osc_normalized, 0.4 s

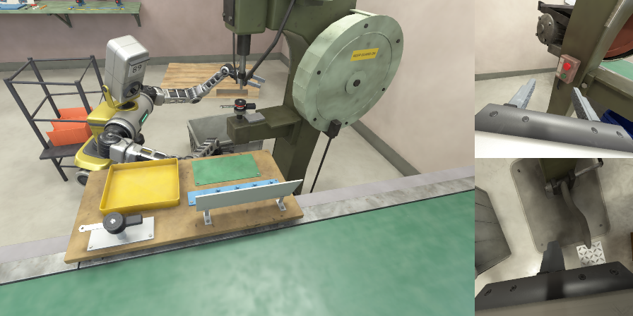R 494 46 448, 29 10 -95, 32 -95 0, 0. L 667 308 872, 93 -32 -17, -32 -95 0, 70. Base. Camera 597 -983 1426, -2 76 -65, 100 6 4

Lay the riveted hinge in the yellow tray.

[0.095, 0.262, 0.332, -0.001, 0.002, -0.014, 1.00, -0.031, 0.017, 0.006, 0.001, -0.004, 0.004, -0.27, 0.000, 0.000, 0.000]
